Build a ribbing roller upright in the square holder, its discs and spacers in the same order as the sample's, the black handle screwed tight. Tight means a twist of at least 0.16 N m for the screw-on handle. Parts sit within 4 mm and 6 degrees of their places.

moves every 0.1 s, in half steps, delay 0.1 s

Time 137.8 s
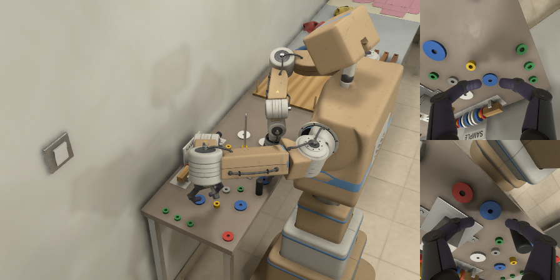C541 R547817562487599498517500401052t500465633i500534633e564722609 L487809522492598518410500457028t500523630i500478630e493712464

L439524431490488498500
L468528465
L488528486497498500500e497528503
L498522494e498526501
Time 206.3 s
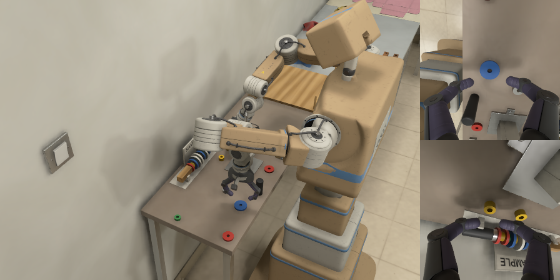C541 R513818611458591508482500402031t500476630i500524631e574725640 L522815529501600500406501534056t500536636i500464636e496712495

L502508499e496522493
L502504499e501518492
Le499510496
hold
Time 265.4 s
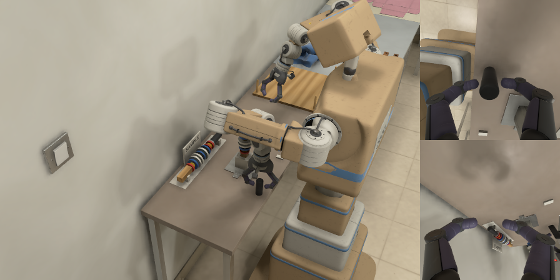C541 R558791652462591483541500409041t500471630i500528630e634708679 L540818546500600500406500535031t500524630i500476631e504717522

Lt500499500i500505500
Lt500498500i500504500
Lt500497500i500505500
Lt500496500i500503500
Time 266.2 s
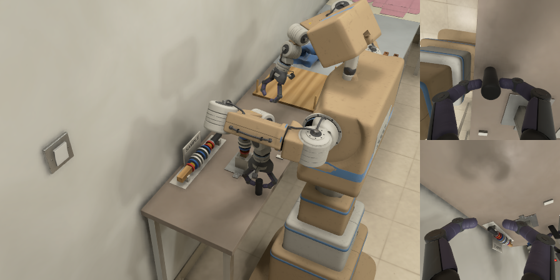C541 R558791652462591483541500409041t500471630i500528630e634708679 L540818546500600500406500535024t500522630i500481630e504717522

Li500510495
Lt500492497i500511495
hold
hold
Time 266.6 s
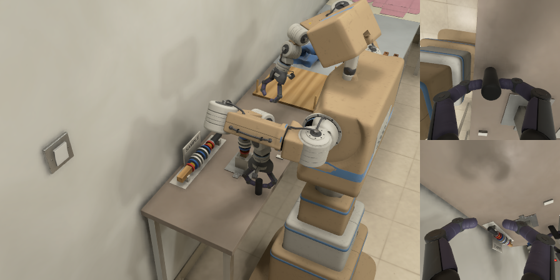C541 R558791652462591483541500409041t500471630i500528630e634708679 L540818546500600500406500535022t500521629i500482630e504717522

hold
L500494497
L500490497
L500474500500498500500
L501446502500492500500
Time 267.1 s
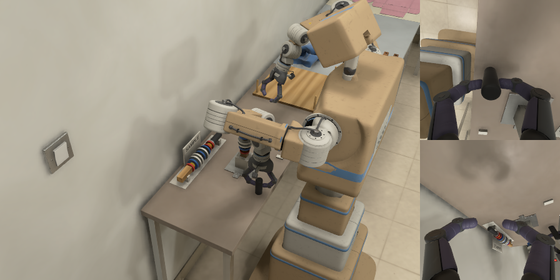C541 R558791652462591483541500409041t500471630i500528630e634708679 L540817546500600500406500535022t500521629i500482630e504717522

L498422507500474500500e506434492
L496416514500448500500e505428488
L494416521500428500500e510432487
L494418524500420500500
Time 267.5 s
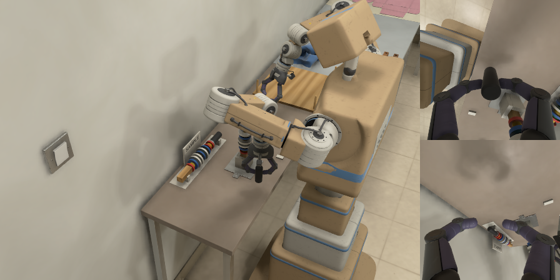C541 R558791652461591483541500409041t500471630i500528630e634708679 L540801548500600500400500508022t500521629i500482630e505705520

L494422524499418498500
L492422525499418498500
L494426524500420500500
L494424524500418500500
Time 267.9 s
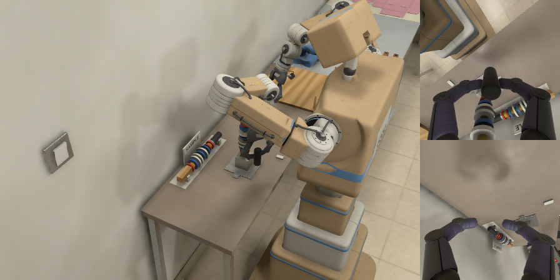C541 R558791652462591483541500409041t500471630i500528630e634708679 L538784554500600500413500450022t500521629i500482630e507693517

L494422524500418500500e521452491
L494422524500420500500e531440490
L494424524500420500500e530448493
L494424524500418500500e532454494
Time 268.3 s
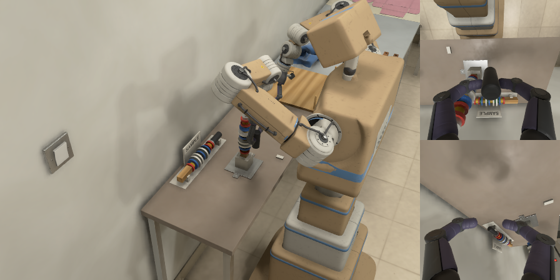C541 R558791652462591483541500409041t500471630i500528630e634708679 L536768560500600500457500410022t500521629i500482630e512682514

L494422524500418500500e537452495
L494424524500420500500e537458498
L494424524500418500500e541458500
L494424524500420500500e545462504
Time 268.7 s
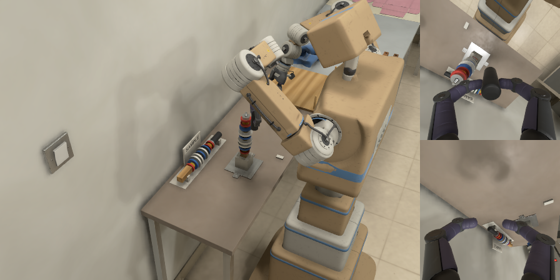C541 R558791652462591483541500409041t500471630i500528630e634708679 L535752565500600500516500401022t500521629i500482630e519671513

L489438537500426500500e551468520
L482470562500440500500e549492553
L478498568501462502500e537512566
L482514557501482502500
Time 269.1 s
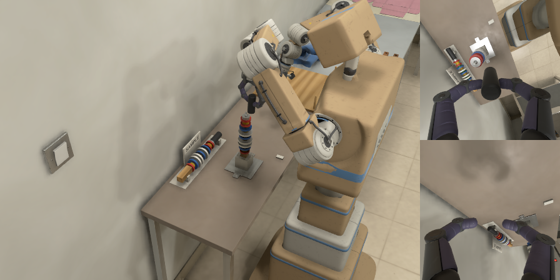C541 R558791652461591483541500409041t500471630i500528630e634708679 L532742576501600499562499421022t500521629i500482630e530665518

L488518536
L494514518
L496508511
L499502506
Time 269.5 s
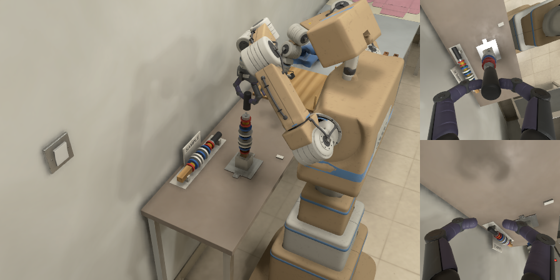C541 R558791652462591483541500409041t500471630i500528630e634708679 L529745584500600499565499424022t500521629i500482630e533669527

L501500502
hold
hold
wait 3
L501498494
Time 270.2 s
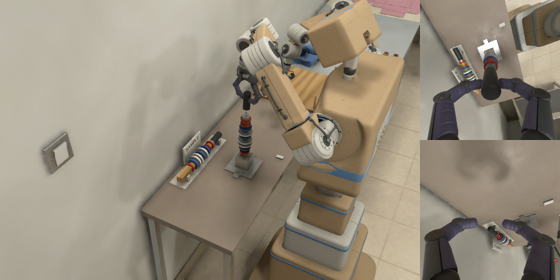C541 R558791652462591483541500409041t500471630i500528630e634708679 L529746585500600500565500424022t500521629i500482630e533670528

hold
hold
L502498496
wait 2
L502502496
L502508496
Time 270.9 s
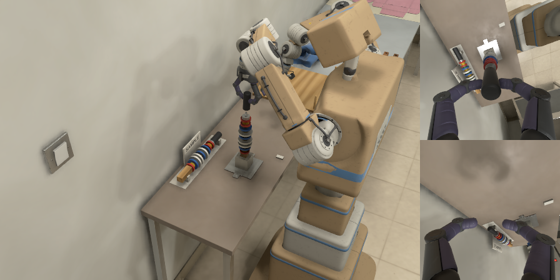C541 R558791652462591483541500409041t500471630i500528630e634708679 L529746584500600500565500424022t500521629i500482630e533670528

L501510494
L501510494
L501510494
L502508496
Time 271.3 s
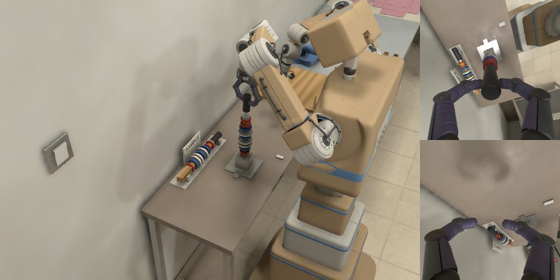C541 R558791652462591483541500409041t500471630i500528630e634708679 L529748584500600500565500424022t500521629i500482630e532671528

L502508496
L502510496
L500510497
L500510497
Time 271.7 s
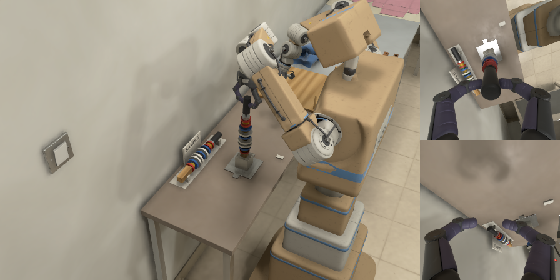C541 R558791652462591483541500409041t500471630i500528630e634708679 L529751584500600500565500424022t500521629i500482630e530672528

L502508496
L502508496
L500496497
L500496497
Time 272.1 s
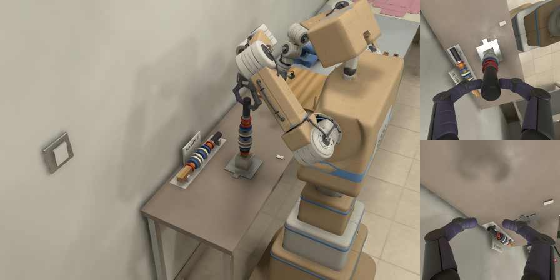C541 R558791652461591483541500409041t500471630i500528630e634708679 L529752584500600500565500424022t500521629i500482629e530673528

hold
hold
hold
hold
L502498496500534500500t500491496i500514493
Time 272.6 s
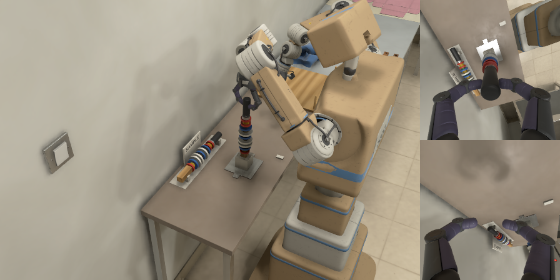C541 R558791652462591483541500409041t500471630i500528630e634708679 L529752584500600500565500424022t500521629i500482630e530673528

L502498496500572500500t500489495i500518491
L502498496500600500500
L502498496502614499500t500488494i500519490e519482495
L502498496502618499500
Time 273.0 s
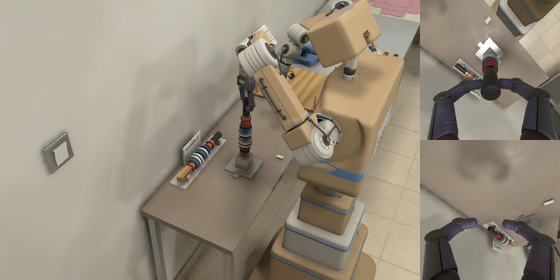C541 R558791652462591483541500409041t500471630i500528630e634708679 L529752584500600500515500401022t500520629i500482630e531671528

L500498497501618502500
L500498497501618502500
L500498497500620500500
L502498496500620500500
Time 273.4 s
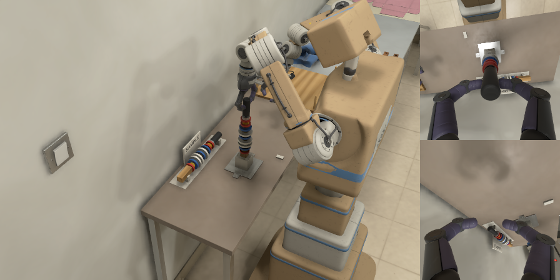C541 R558791652461591483541500409041t500471630i500528630e634708679 L529752584500600500433500426022t500520629i500482630e536667526

L502498496500620500500
L502498496502620499500e507496502
L500498497502620499500e498502504
L500498497501618502500e498504504
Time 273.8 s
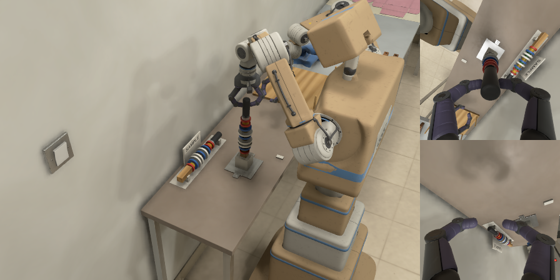C541 R558791652461591483541500409041t500471630i500528630e634708679 L529752584501600500400501505022t500520629i500482630e539665526

L500498497501622502500e499504506
L502498496500620500500e499504506
L500500497500618500500e501504504
L500500497501620502500e501504504
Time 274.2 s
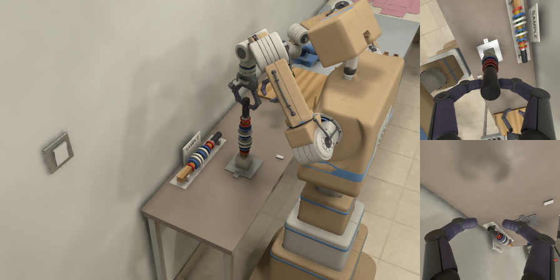C541 R558791652461591483541500409041t500471630i500528630e634708679 L529752584500600500441500580022t500520629i500482630e538665526

L500498497501620502500e500502503
L500500497500622500500e498504504
L500500497500622500500e498504504
L502500496500624500500
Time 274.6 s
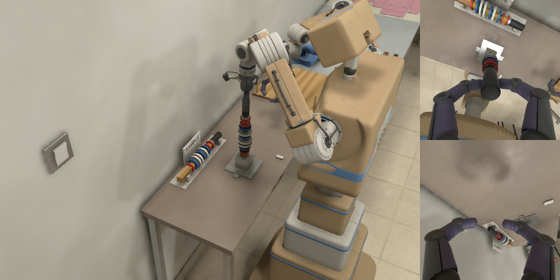C541 R558791652461591483541500409041t500471630i500528630e634708679 L529752584500600500524500597022t500520629i500482630e539665526

L502500496500624500500e503500503
L502500496503620500500e497504503
L500500497502620499500e497506503
L500500497500622500500e499504506
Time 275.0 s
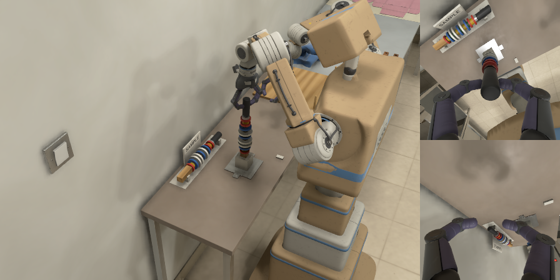C541 R558792652462591483541500409041t500471630i500528630e634708679 L529752584500600500591500542022t500520629i500482630e539665526

L502500499500612500500
L503500497500572500500
L502500496500528500500
hold
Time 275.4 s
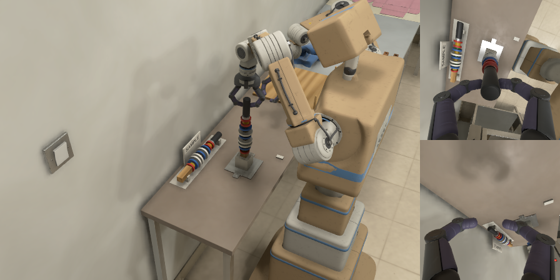C541 R558791652461591483541500409041t500471630i500528630e634708679 L529752584500600500598500478022t500520629i500482630e540664526

hold
L502500496500490500500t500491496i500515493
L502500496500474500500t500497499i500506498
L500500497500438500500t500501500i500499500
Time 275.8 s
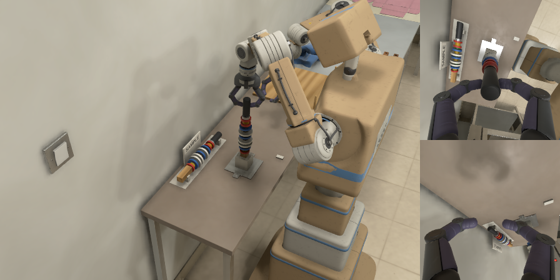C541 R558791652462591483541500409041t500471630i500528630e634708679 L529752584500600500598500482022t500520629i500482630e540664526

L500500497502404499500t500503500i500497500
L502500496500388500500t500505500i500496500
L502498496500384500500i500497500
L500496497500386500500t500501500
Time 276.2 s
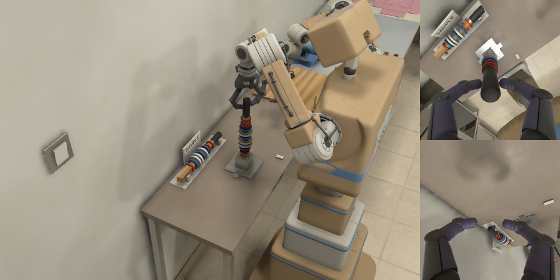C541 R558791652462591483541500409041t500471630i500528630e634708679 L529753584500600500588500548029t500524629i500478630e537666526

L502498496500386500500i500498500
L502498496498386501500
L502498496500388500500
L502498496500390500500
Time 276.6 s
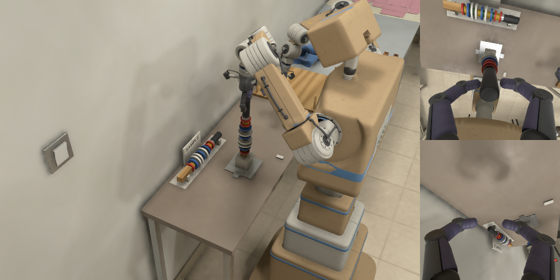C541 R558791652462591483541500409041t500471630i500528630e634708679 L529753584500600500523500597032t500525629i500476630e532670527

L502498496500386500500
L500498497500388500500e496514511
L500498497500388500500e504504507
L502498496499388498500e505502506
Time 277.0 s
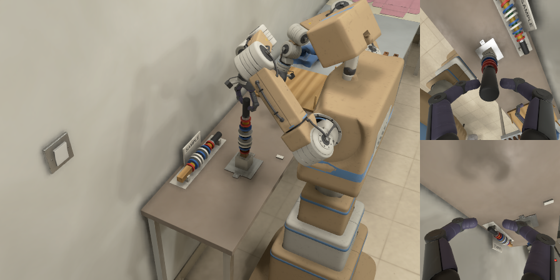C541 R558792652462591483541500409041t500471630i500528630e634708679 L529753584500600501443499582032t500525629i500476630e529673528

L502498496499388498500e504502507
L502498496500388500500e502502506
L502498496500386500500e499504506
L502498496500386500500e499506506
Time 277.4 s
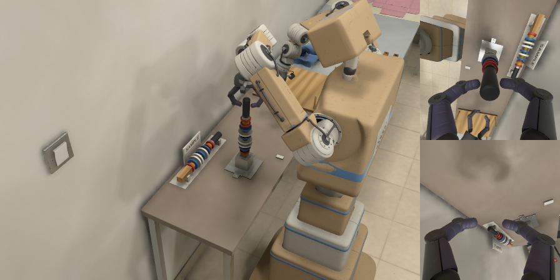C541 R558791652461591483541500409041t500471630i500528630e634708679 L529752584500600500401500513032t500525629i500476630e529673528

L500498497500388500500e504502505
L500498497500386500500e505500503
L502498496500386500500e503502503
L502498496500386500500e501502504
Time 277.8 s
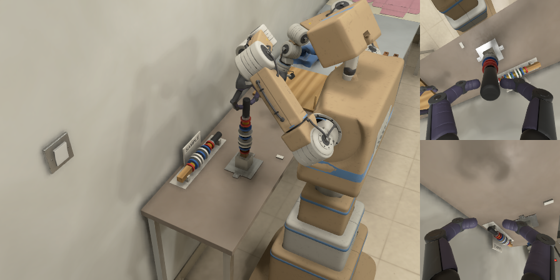C541 R558791652462591483541500409041t500471630i500528630e634708679 L529752584500600500424500435032t500525629i500476630e529673528

L502498496500390500500e503500503
L500498497500386500500e500504503
L500498497500394500500e500504503
L502498496502434499500
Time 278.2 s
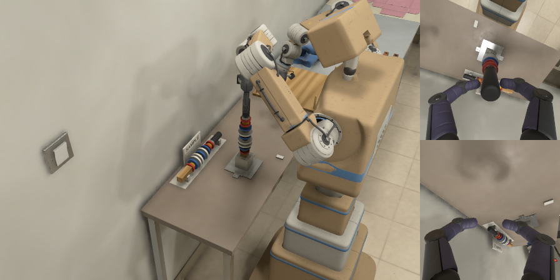C541 R558791652462591483541500409041t500471630i500528630e634708679 L529753584500600500496500400032t500525629i500476630e529673528

L502498496502474499500
hold
hold
L502498496500502500500t500495500i500505500
L502498496500506500500
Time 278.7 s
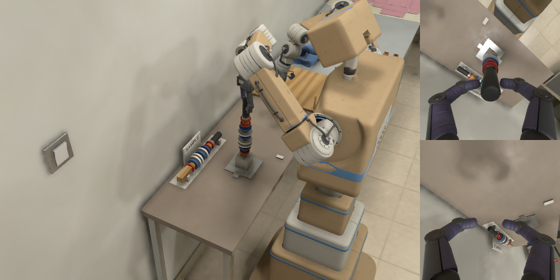C541 R558791652462591483541500409041t500471630i500528630e634708679 L529753584500600500517500401032t500525629i500476630e529674528

L502496496500516500500
L502496496500534500500t500502500i500501500
L502498496501568502500t500498498i500507496
L500498497501600502500t500492496i500514493
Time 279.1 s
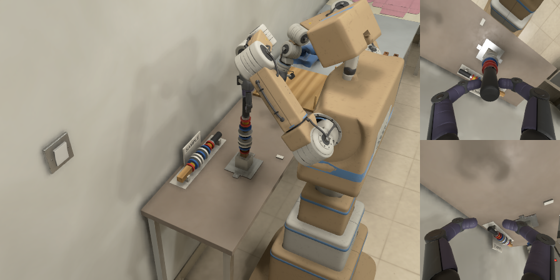C541 R558791652462591483541500409041t500471630i500528630e634708679 L529752584501600500504500400026t500521630i500479631e529673528

L499498496500616500500t500488494i500517490e524480498
L502498496500618500500i500515492
L502498496500620500500t500488495i500517492
L500498497500622500500
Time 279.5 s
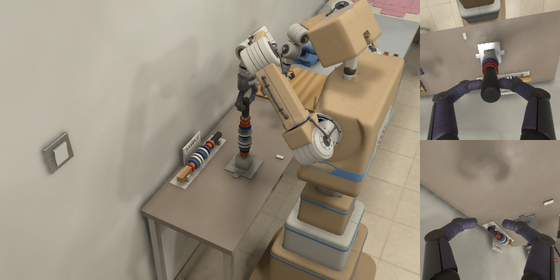C541 R558791652462591483541500409041t500471630i500528630e634708679 L529753584500600500432500427022t500520629i500482629e533669527

L500498497500620500500
L502498496502620499500i500518491
L502498496502620499500
L500498497501620502500e511496501
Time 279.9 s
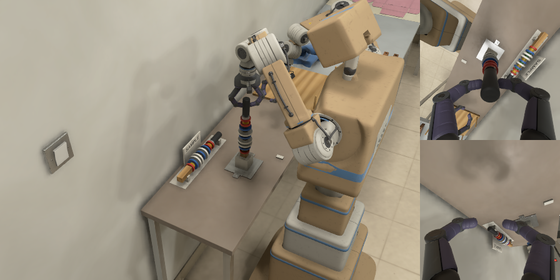C541 R558791652462591483541500409041t500471630i500528630e634708679 L529753584500600500400500506022t500520629i500481630e537666526

L500498497501616502500
L502498496500620500500e501502504
L502498496500620500500e495504504
L500498497502620499500e495504504
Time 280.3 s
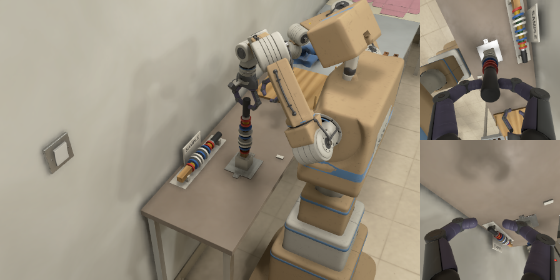C541 R558791652461591483541500409041t500471630i500528630e634708679 L529753584500600500441500581022t500520630i500481630e539665526

L500498497501620502500e500504503
L502498496501620502500e500504503
L503498497500618500500e498504504
L502498496500620500500e498504504
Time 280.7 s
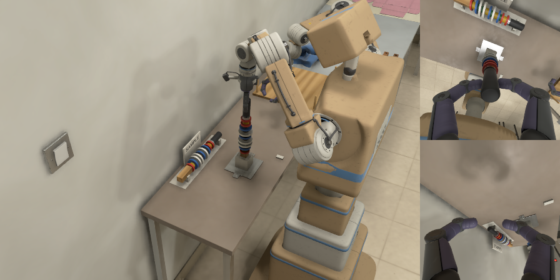C541 R558792652462591483541500409041t500471630i500528630e634708679 L529753584500600500525500597022t500520630i500481630e539665526

L500498497500620500500
L500498497502618499500e503500503
L502498496502620499500e497502503
L502498496502620499500e494504502
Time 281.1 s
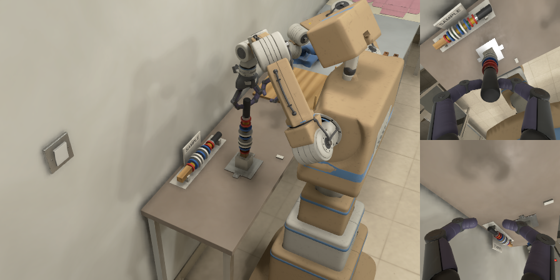C541 R558791652461591483541500409041t500471630i500528630e634708679 L529753584500600500590500543022t500520630i500481630e539665526

L502498496501620502500
L500498497501612502500
L500498497500570500500
hold
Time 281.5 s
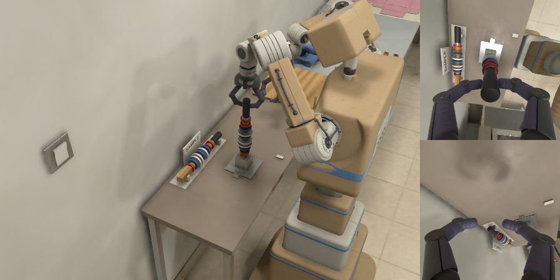C541 R558791652462591483541500409041t500471630i500528630e634708679 L529753584500600500591500459022t500520630i500481630e541664526

Lt500490494i500515493
Lt500493496i500510496
L502498496t500496498i500506498
L502498496500492500500t500499499i500502499
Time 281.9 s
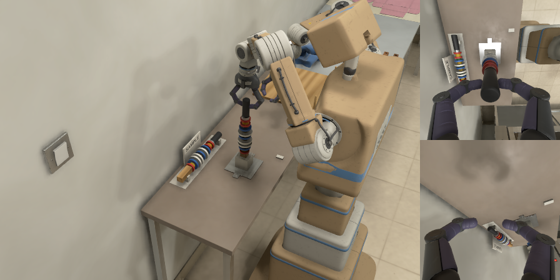C541 R558791652462591483541500409041t500471630i500528630e634708679 L529753584500600500586500450022t500520630i500481630e542663526

L502498496500476500500t500501500i500499500
L502498496500438500500t500503500i500497500
L500498497500402500500t500504500i500496500
L500498497500384500500
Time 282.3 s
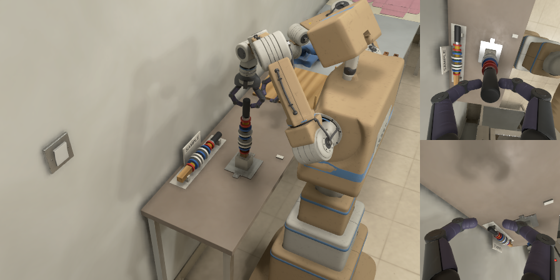C541 R558791652461591483541500409041t500471630i500528630e634708679 L529753584500600500598500480027t500522630i500479630e540664526

L502498496500382500500
L502498496500382500500
L500498497500382500500i500499500
L502498496500382500500
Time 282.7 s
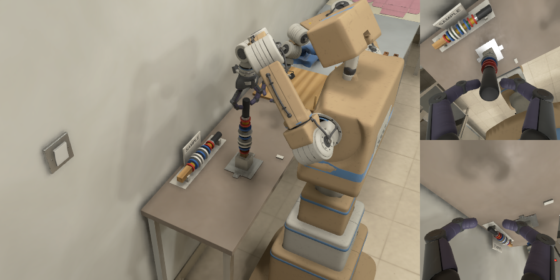C541 R558791652462591483541500409041t500471630i500528630e634708679 L529753584500600500579500562032t500525630i500476630e535667526

L502498496500380500500
L502498496500378500500
L502498496498380501500
L500498497498380501500e495516512
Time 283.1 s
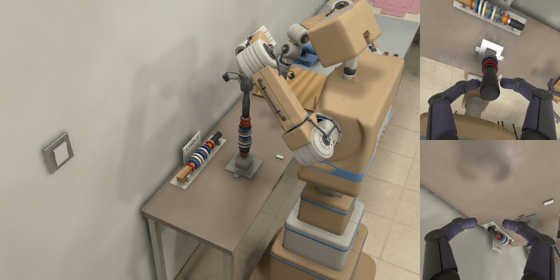C541 R558791652462591483541500409041t500471630i500528630e634708679 L529753584500600501502499600033t500525630i500476630e530671527

L502500496500380500500e498510510
L502500496500382500500e499506506
L502498496500382500500e502504506
L502498496500380500500e505500506
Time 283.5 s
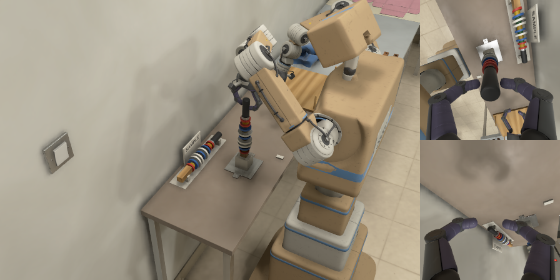C541 R558791652462591483541500409041t500471630i500528630e634708679 L529753584500600500424500565033t500525630i500476630e529673528

L502498496500382500500e502502506
L502498496500382500500e499504506
L500498497502378499500e501504504
L500498497502380499500e504500505
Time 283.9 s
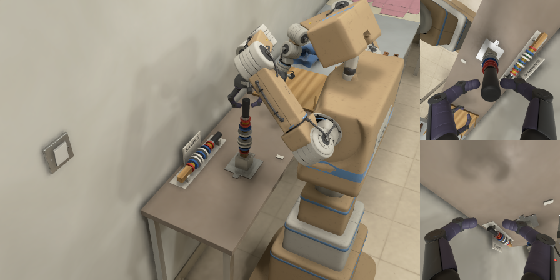C541 R558791652461591483541500409041t500471630i500528630e634708679 L529753584500600500401500483033t500525630i500476630e529673528

L502496496500382500500e504502505
L502496496500380500500e501504507
L502498496500382500500e501502504
L500498497502380499500e503500503
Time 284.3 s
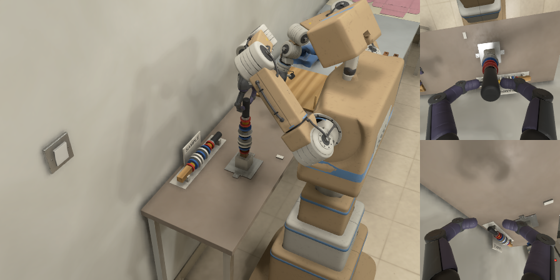C541 R558791652461591483541500409041t500471630i500528630e634708679 L529753584500600500450500414033t500525630i500476630e529673528

L502498496502388499500
L502498496500430500500e498506504
L500498497500474500500
L500498497500496500500
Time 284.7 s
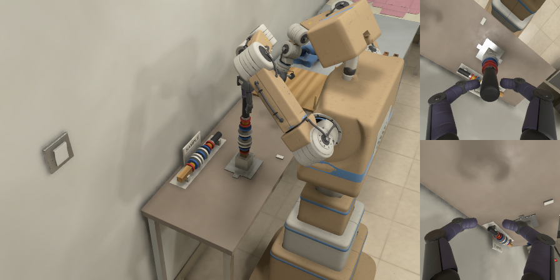C541 R558791652461591483541500409041t500471630i500528630e634708679 L529753584500600500512500401033t500525630i500476630e528674528

hold
Lt500495500i500505500
L500498497
L500498497500504500500
L502498499500516500500t500502500
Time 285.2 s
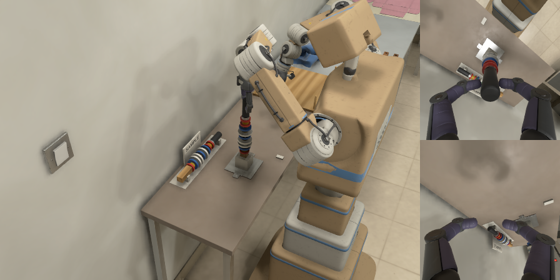C541 R558791652462591483541500409041t500471630i500528630e634708679 L529753584500600500512500401026t500522630i500479630e529674528

L502498499500534500500t500498498i500506497
L500498497500568500500t500493496i500513493
L500498497502602499500t500488494i500517490
L502498496502618499500t500489495i500515492e519480495
